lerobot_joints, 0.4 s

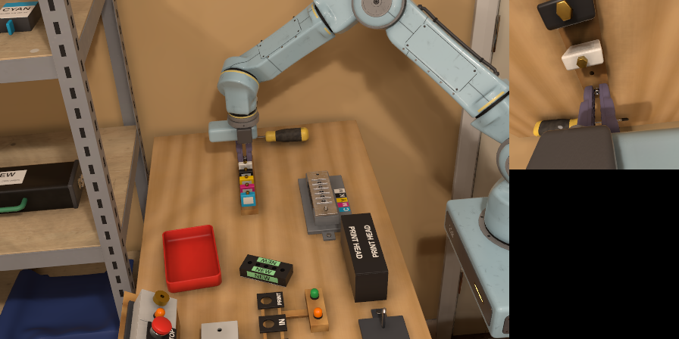R joints 44 51 32 83 -48 64 -111, 598 -258 886, 0 0 -100, 100 0 0, 7. Torso joints 495. Base. Camera 592 1047 1755, -1 -82 -57, -100 5 -7
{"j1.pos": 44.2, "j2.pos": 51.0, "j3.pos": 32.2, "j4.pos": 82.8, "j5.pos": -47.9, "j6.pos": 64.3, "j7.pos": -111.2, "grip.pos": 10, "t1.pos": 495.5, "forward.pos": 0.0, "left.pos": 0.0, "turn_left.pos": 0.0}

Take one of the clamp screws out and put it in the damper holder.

{"j1.pos": 44.3, "j2.pos": 50.9, "j3.pos": 32.2, "j4.pos": 83.1, "j5.pos": -47.9, "j6.pos": 64.1, "j7.pos": -111.0, "grip.pos": 31, "t1.pos": 495.3, "forward.pos": 0.0, "left.pos": 0.1, "turn_left.pos": 0.0}
